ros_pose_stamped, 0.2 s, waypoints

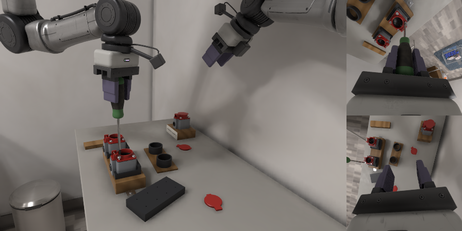R 294 -176 346, 29 60 -74, 91 -42 1, 50. L 87 20 257, 1 7 -100, -98 19 0, 29. Base. Camera -353 -271 372, 91 30 -30, 33 -94 4
right_pose: {position: {x: 0.2937, y: -0.1759, z: 0.3461}, orientation: {x: -0.787, y: -0.503, z: -0.303, w: 0.190}}
right_gripper: {position: 0.0498}
left_pose: {position: {x: 0.0871, y: 0.0202, z: 0.2575}, orientation: {x: -0.638, y: 0.769, z: 0.024, w: 0.028}}
left_gripper: {position: 0.0288}
base: {forward: 0.0000, left: 0.0000, turn_left: 0.000}

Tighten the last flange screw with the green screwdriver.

right_pose: {position: {x: 0.2936, y: -0.1757, z: 0.3459}, orientation: {x: -0.787, y: -0.502, z: -0.303, w: 0.190}}
left_pose: {position: {x: 0.0856, y: 0.0199, z: 0.2575}, orientation: {x: -0.820, y: 0.571, z: 0.031, w: 0.021}}
left_gripper: {position: 0.0000}
base: {forward: -0.0001, left: -0.0002, turn_left: 0.000}
